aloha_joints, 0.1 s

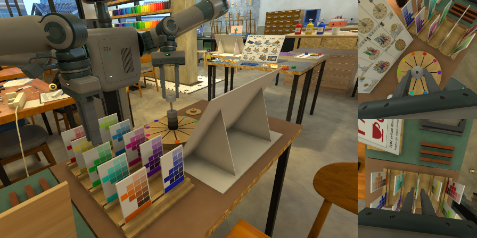R joints 110 57 -104 100 -79 92 133, 592 -379 168, -1 0 -100, -100 1 1, 21. L joints 115 22 -104 123 -92 62 57, 517 -26 172, 26 -26 -93, -72 -70 0, 40. Torso joints 616. Base. Camera 1090 -546 431, -65 63 -43, 71 70 -6
[1.999, 0.388, -1.815, 2.143, -1.601, 1.075, 0.992, 0.31, 1.926, 0.990, -1.811, 1.750, -1.372, 1.598, 2.323, 0.16, 0.616, 0.000, 0.000, 0.000]

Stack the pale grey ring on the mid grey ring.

[1.990, 0.388, -1.821, 2.148, -1.618, 1.072, 1.001, 0.24, 1.926, 0.990, -1.811, 1.750, -1.372, 1.598, 2.323, 0.16, 0.616, 0.000, 0.000, 0.000]
